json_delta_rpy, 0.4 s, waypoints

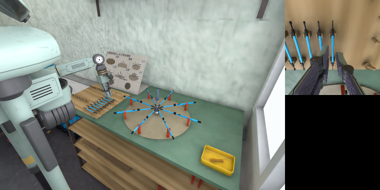R 646 162 60, 0 -20 -98, 100 0 0, 14. Base. Camera 25 -530 562, 73 48 -50, 54 -84 -1

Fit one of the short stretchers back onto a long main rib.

{"arm": {"position": {"x": 0.5, "y": 0.0, "z": -26.3}, "rotation": {"roll": 0.0, "pitch": 0.0, "yaw": 0.2}}, "base": {"forward": -0.1, "left": 0.0, "turn_left": 0.0}}
